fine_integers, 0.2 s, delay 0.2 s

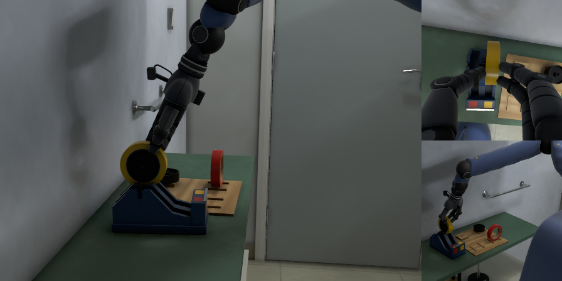R 887 83 968, 42 7 -90, 28 -96 5, 20, tips 0 -21 176, 15 21 177, -15 21 177. Base. Camera 411 1140 1236, 30 -93 -22, -95 -32 1
88700,8309,96774,-30222,-4428,-6868,1978,0,-2124,17572,1517,2147,17731,-1517,2061,17740,0,0,0

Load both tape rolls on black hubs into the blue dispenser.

88782,8015,93539,-30142,-4383,-6812,500,0,-871,17082,1517,1205,17428,-1517,1006,17378,-2,6,1
